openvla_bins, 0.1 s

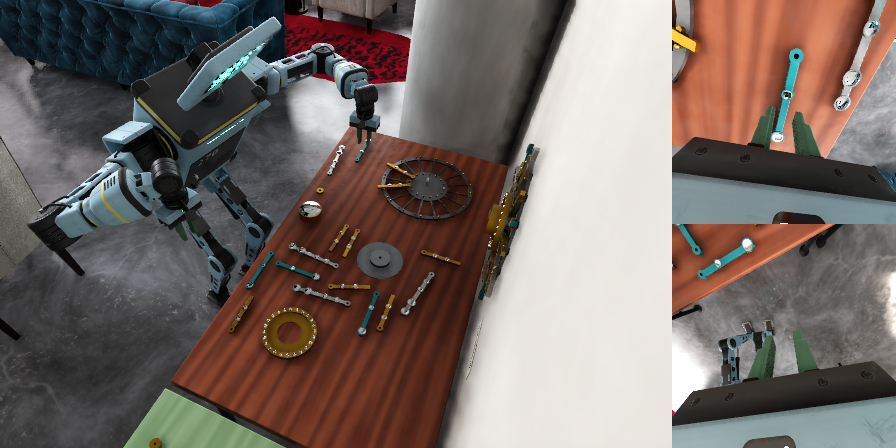R -416 23 1223, 1 67 74, -58 61 -55, 26. L 112 -332 1744, 1 67 74, -91 -29 28, 26. Base. Camera 1120, 0 -67 -74

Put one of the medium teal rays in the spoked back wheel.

128 128 128 128 128 128 60 127 133 133 128 127 127 60 128 128 128
